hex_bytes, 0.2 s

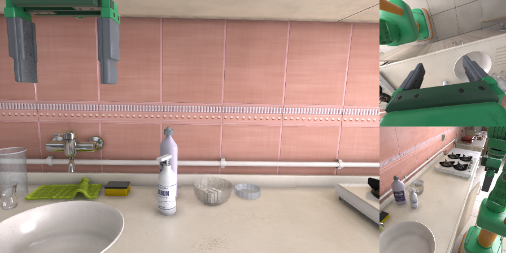R -152 -13 316, 0 100 -1, -100 0 6, 94. Camera 417, 0 16 99, 100 -2 0

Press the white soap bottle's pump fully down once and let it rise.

69D8188D68178657FE000
